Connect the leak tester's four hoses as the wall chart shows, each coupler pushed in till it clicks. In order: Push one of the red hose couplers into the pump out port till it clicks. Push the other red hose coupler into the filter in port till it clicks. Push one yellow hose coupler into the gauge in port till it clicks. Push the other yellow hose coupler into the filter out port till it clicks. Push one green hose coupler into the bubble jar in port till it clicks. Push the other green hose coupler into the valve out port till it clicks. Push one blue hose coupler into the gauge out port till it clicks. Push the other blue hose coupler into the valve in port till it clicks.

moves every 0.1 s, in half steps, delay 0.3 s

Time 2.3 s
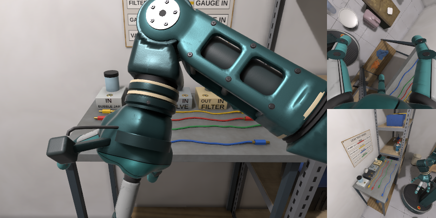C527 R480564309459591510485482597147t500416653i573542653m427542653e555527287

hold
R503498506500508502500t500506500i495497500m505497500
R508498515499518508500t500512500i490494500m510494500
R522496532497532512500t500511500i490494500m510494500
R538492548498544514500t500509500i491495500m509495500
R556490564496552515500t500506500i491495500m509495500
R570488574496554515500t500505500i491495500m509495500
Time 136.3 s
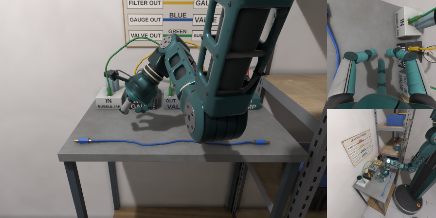C527 R472578410460578548558482579028t500477652i519511652m480511653e521545334

R463496462458534517500
R465496462458534519500
R467496462458532519500
R469498463458530519500
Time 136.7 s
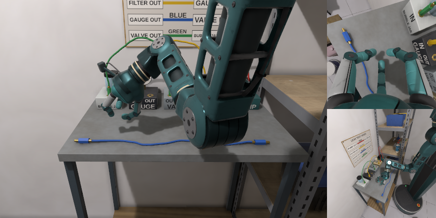C527 R463578401461585534578511562028t500477652i519511652m480511653e520546332

R472500465458530521500
R474504467458530521500
R476510471458528521500
R479516480468522518500
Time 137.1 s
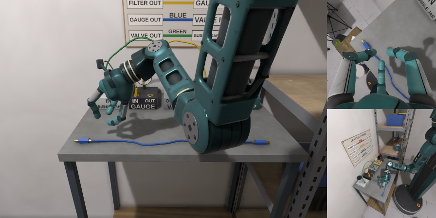C527 R456577393455588517586537535028t500477652i519511652m480511653e520546329

R486520488479514511500
R493514495491506505500
R498506498
hold
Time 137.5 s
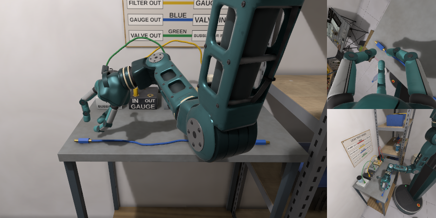C527 R450579386445583502583555504028t500477652i519511652m480511653e522547325

hold
R484516500
R470532502
R468536502
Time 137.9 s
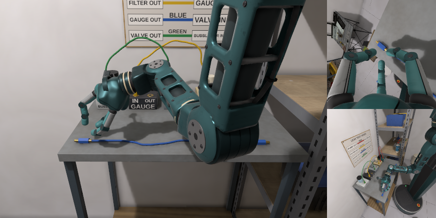C527 R449581386443582500582557499028t500477652i519511652m480511653e522547324

R474532501
R482526500
R490520499t500502501i499499501m503498500
R496512499t500504501i497498501m505497500
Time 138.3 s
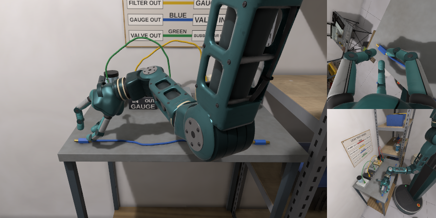C527 R445586386443582500582557499028t500477652i519511652m480511653e521546326

Rt500505500i496498500
R500504500t500506500i495497500m505497500
Rt500506500i495497500m505497500
R500504502t500506500i495497500m505497500
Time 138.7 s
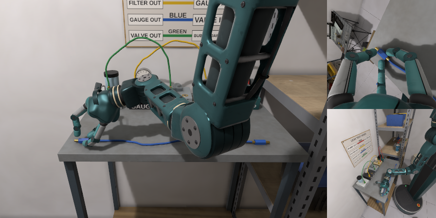C527 R442590386443582500582557499025t500479653i519511653m483510653e520546327

R500504500t500506499i500500499m501500499
R500506500t500506499
Rt500505500i501501499
R500502500t500500499i498499500m502499499
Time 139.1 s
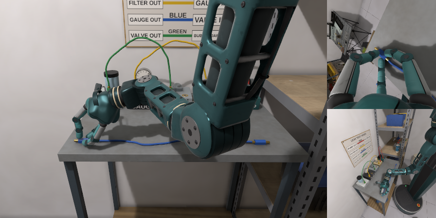C527 R442591386443582500582557500013t500486653i514508653m487508654e520546327

R500500500t500504497i491495496m509495496
R500498500
R500494500
R500492500
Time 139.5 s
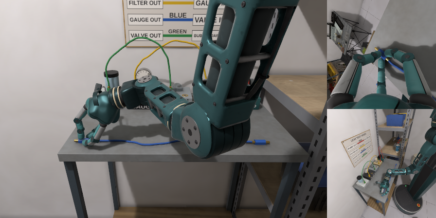C527 R442591386442582500582558500011t500490652i515509653m487508653e520546327

R500492500t500502499m507496496
R500492500i493496496m508495496
R500494500t500503499i491495496m509495495
Rt500503499i490494495m510494494
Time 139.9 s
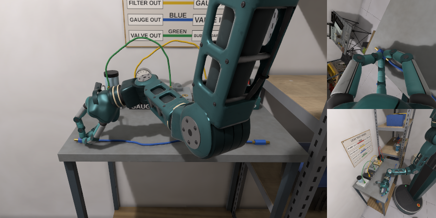C527 R442590386443582500582557499005t500494650i512507651m489506652e520546327

Rm511493494
R500496500502498498500t500503498i488493493m513493493
R500486502503496494500t500504498i487493493m514492492
R500478504506492487500t500505497i486492492m515492491
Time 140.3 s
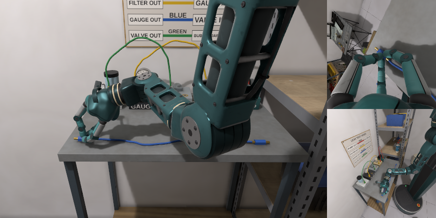C527 R442589386443582500582557499003t500496649i512507652m489506652e520546327

R501474508512486480500t500505497i485491491m516491490
R503476510515484474500i484491490
R506478513515482472500t500506497i483490490m518490489
R508480515515482472500t500506496i482490489m519489488
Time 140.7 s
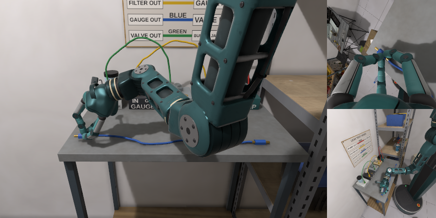C527 R442586386448586501586552505002t500497649i512507652m489506652e519546328

R508480517517482472500t500507496i481489488m520489487
R510482519517482472500t500507495i480489487m520488486
R513482523515482472500t500508495i479488486m521488485
R513484525515482472500i479488485m522487484
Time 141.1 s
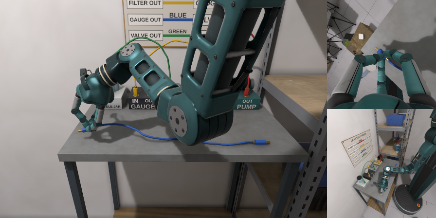C527 R444582389466594506592532522001t500499648i512507652m489506652e515544334

R515486524517482472500t500508495i478487485
R515486526517482472500i479488485
R518484530517482472500t500503498i485491490m516491490
R520486530514482470500
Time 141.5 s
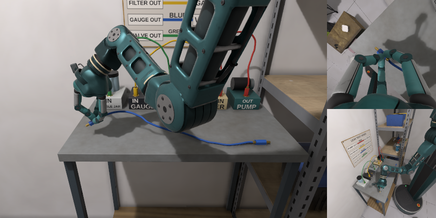C527 R447578394484598514593510536001t500499647i512507652m489506652e509542340

R520488532515484472500
R523488536517484472500i484491490m517490489
R525486537517482472500t500504498
R527486539517482472500t500505497i482490489m518489488
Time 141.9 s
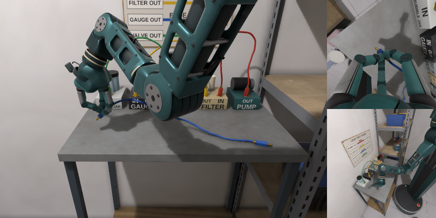C527 R452575401502597525586486548001t500499647i512507652m489506652e504539345

R529488543517482472500
R532488544517482472500
R534488548517482472500t500506496i481489487m520488486
R539488552517484472500t500508495i479488485m522487484
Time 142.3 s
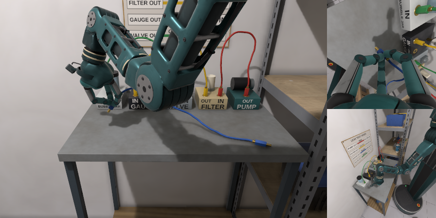C527 R458573409518591538575463555001t500499648i512507652m489506652e500536348

R541488555517484472500
R544488559519484472500i478487485m523487484
R548490563519484472500
R551492568517484472500
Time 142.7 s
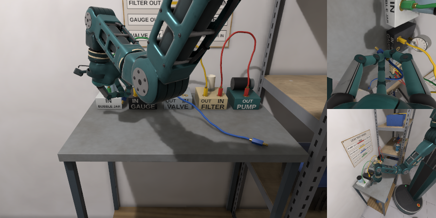C527 R466570420530581551558442558001t500499647i512507652m489506652e498534351

R555496572516484470500
R552504566517484472500t500508495
R538516548514488480500
R522522528508494487500
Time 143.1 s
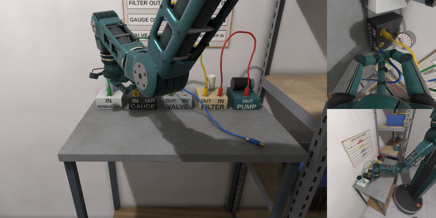C527 R476568435538567564537425556001t500499647i512507652m489506652e498532355

R509516511
hold
hold
hold
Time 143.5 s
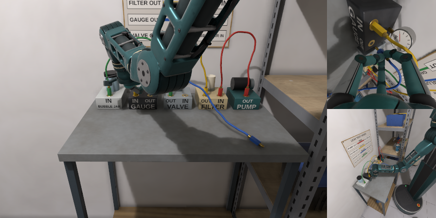C527 R484571444542556572522417551001t500500647i512507652m489506652e499532357

R500500500500498500500
hold
R500500500500500500500
hold
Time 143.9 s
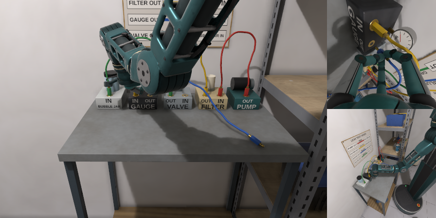C527 R484571444542555572522417551001t500500647i512507652m489506652e499532357

hold
hold
hold
R498506496
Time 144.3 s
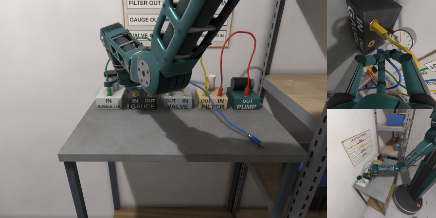C527 R484571444541555572522417551001t500500647i512507652m489506652e499532357

R493514493
R495516495500500498500
R500514498
R502510502
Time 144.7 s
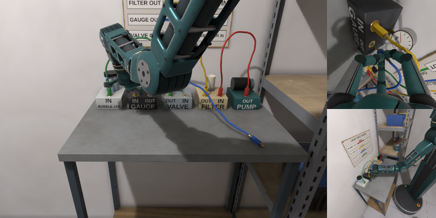C527 R483572444541555572522417551001t500500647i512507652m489506652e499532356

R504508503
R504504503
R504502503
R506504503
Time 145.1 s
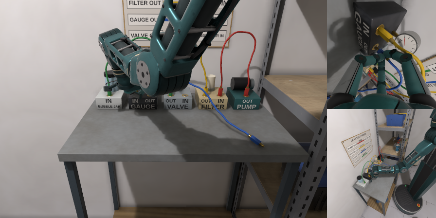C527 R483575444542555572521417551001t500500647i512507652m489506652e499532356

hold
R502504500
R500506500
R500506500
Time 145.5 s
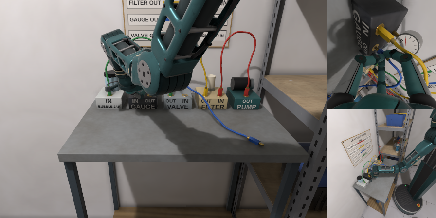C527 R484575444542555572521417551001t500500647i512507652m489506652e499532356

R500506500
hold
hold
hold
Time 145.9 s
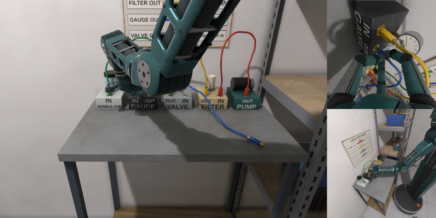C527 R484576444542555572521417551001t500500647i512507652m489506652e500532356

R500510500t500506496i479488486m521488485
R500516500t500504497i482489488m519489487
R500518500t500503498i483490489m518490488
R500516502t500502499i484491490m517490489
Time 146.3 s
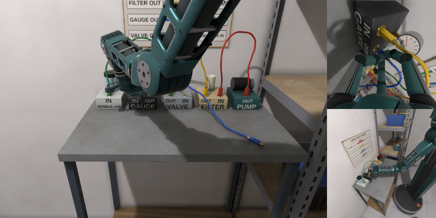C527 R484576444542555572521417551001t500500647i512507652m489506652e499532356

R500510502t500497501i489493493m512493492
R500504500t500489504i497498497m503498497
R500500500t500483505i503502500m496502500
R500498502t500485505i504502501m495503501
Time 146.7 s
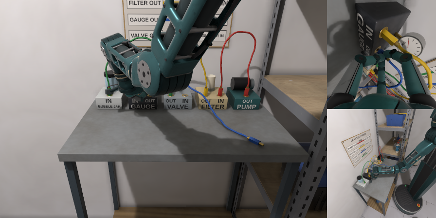C527 R484577444542554573521416550001t500500647i512507652m489506652e499532356

R500496502m495503501
R500494502498500502500i503502502
R502488504491502509500m499500500
R503482506482502514500i502501501
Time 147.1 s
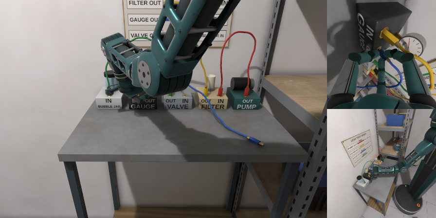C527 R484577444542555572521417551016t500484652i514508652m486508652e500532356

R503480510474502517500
R503482510472504518500i500500499
R503484510474504519500
R503484508474504519500i499499499
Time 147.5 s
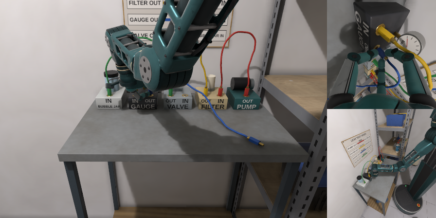C527 R484575445538564567527423558020t500482653i516509653m484509652e500531359

R505486507474504519500
R505488509476504517500
R503494506483502510500
Ri500500501
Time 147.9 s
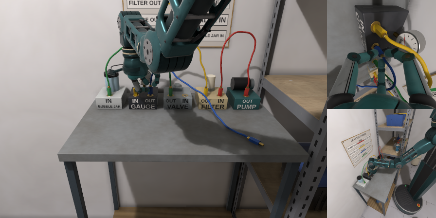C527 R485572446530580551538441571019t500482653i515509652m484509652e501524368

R500500498
R500498500t500503500i498499500m502499500
Rt500506500i495497500m504498500
hold
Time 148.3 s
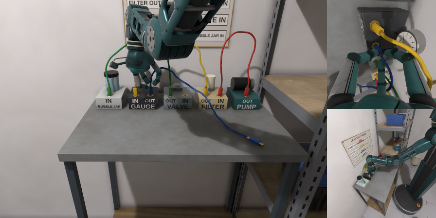C527 R485571447525587543543450576019t500482653i515509653m484509652e502519374

Rt500506500i495497500m504498500
Rt500501500i495497500m504497500
Ri495497500m505497500
Ri495497499m505497499
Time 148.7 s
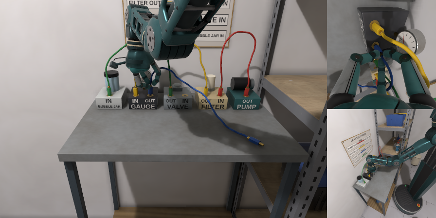C527 R485571447525587543543450576010t500487653i511507653m487508653e503519374

Ri499500499m506496499
Rt500505498i494496496m506496496
Rt500507497i490494494m510494494
hold
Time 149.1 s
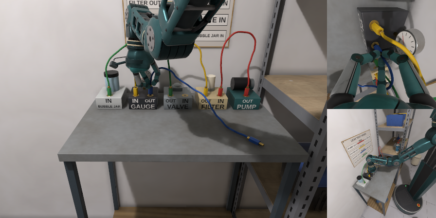C527 R485571447525587543543450575007t500487653i509505654m488507654e503519374

Rm509495495
R500504500
hold
R500506500
R500508500
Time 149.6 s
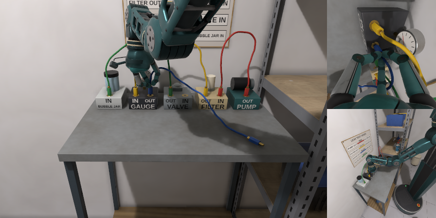C527 R485571447525587543543450575004t500491652i508505653m489506653e503519374

R500512498500500500500
R500516498
R500520498
R500526498
R502528498
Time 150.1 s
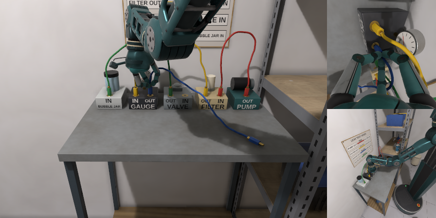C527 R485571447525586544543450575003t500492651i508505653m489506653e503519374

R502532498
R502534500
R502530500
R502532500
